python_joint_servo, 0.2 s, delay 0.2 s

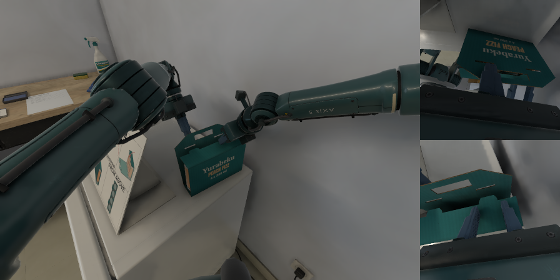R joints 112 17 -124 90 -93 32 40, 580 5 154, 47 38 -79, 63 -78 0, 41. L joints 103 -16 131 40 70 104 26, 567 138 165, -34 -40 -85, 67 -74 8, 0. Torso joints 415. Base. Head 7 38. Camera 115 10 506, 78 9 -61, 12 -99 0
right.servo_j([1.948, 0.305, -2.163, 1.573, -1.619, 0.557, 0.700])
right.gripper.move(0.041)
left.servo_j([1.799, -0.276, 2.292, 0.699, 1.226, 1.808, 0.449])
left.gripper.move(0.000)
torso.move(0.415)
base.move(0.000, 0.000, 0.000)
head.move(0.120, 0.661)

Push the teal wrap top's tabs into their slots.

right.servo_j([1.944, 0.303, -2.159, 1.564, -1.609, 0.561, 0.688])
left.servo_j([1.794, -0.277, 2.324, 0.715, 1.245, 1.865, 0.462])
left.gripper.move(0.001)
